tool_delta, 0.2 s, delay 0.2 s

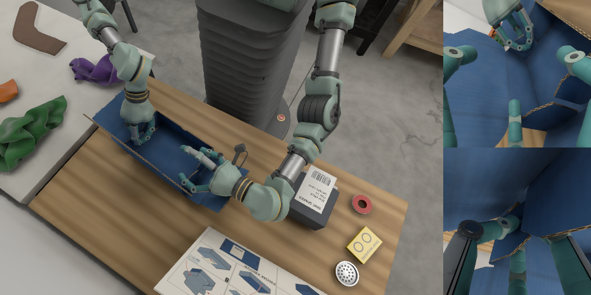R -268 693 356, -17 90 -40, 84 -8 -54, 0, tips 0 -6 144, 2 7 146, -7 5 146. L -92 624 257, -82 15 54, 54 49 68, 95, tips 0 58 146, 50 -29 147, -43 -29 147. Base. Camera 731, -1 90 43, 100 1 0

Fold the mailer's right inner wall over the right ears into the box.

R506499508500503500538t500523485i472479472m530481473 L485507504500499497515t500503500i500500500m477498497 B500500500
